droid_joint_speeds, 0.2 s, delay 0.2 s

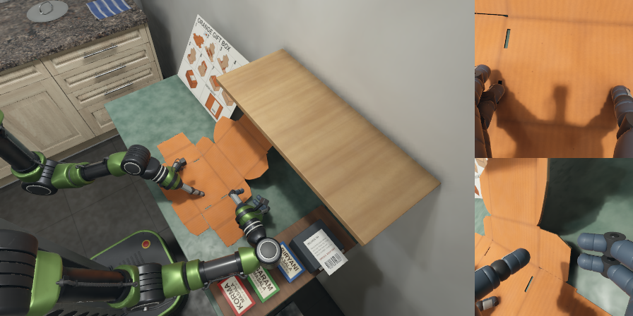R joints 20 14 83 87 -106 47, 607 -176 69, 54 69 -48, 53 -72 -45, 45, tips 0 -32 129, 12 30 130, -12 31 131. L joints -31 -11 122 16 -65 109, 471 12 22, 58 8 -81, 5 -100 -7, 126, tips 0 74 146, 12 -74 147, -12 -64 150. Torso joints 642. Base. Camera 349 -474 925, 30 44 -85, 83 -55 1

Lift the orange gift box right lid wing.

[0.00, 0.02, -0.04, 0.00, -0.03, -0.04, 0.64, 0.000, 0.000, 0.000, 0.000, 0.000, 0.000, 0.000, 0.000, 0.000, 0.00, 0.00, 0.00, 0.00, 0.00, 0.00, 0.13, 0.000, 0.000, 0.000, 0.000, 0.000, 0.000, 0.000, -0.022, 0.000, 0.000, 0.000, 0.000, 0.00]
